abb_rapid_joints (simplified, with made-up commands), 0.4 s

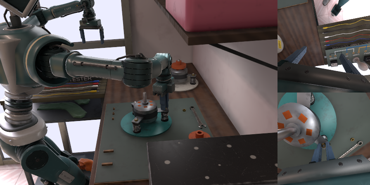R joints 89 69 -102 101 -94 78 -73, 436 -375 893, 0 -1 -100, 96 26 0, 14. L joints 102 43 -86 95 -80 102 -100, 474 204 1082, 0 0 -100, -45 89 0, 110. Torso joints 398. Base. Camera -297 -1071 1455, 58 69 -44, 74 -67 -6
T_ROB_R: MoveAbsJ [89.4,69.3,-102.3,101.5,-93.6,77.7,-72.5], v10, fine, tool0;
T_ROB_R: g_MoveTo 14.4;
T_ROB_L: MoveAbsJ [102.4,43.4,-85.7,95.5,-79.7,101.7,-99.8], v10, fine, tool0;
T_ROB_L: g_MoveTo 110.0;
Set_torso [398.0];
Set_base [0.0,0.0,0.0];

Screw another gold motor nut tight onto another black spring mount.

T_ROB_R: MoveAbsJ [88.3,69.5,-101.3,101.6,-93.9,77.6,-24.9], v20, fine, tool0;
T_ROB_R: g_MoveTo 7.7;
T_ROB_L: MoveAbsJ [102.2,43.5,-85.8,95.7,-79.8,101.5,-99.8], v10, fine, tool0;
Set_torso [399.7];
Set_base [0.0,0.1,0.0];
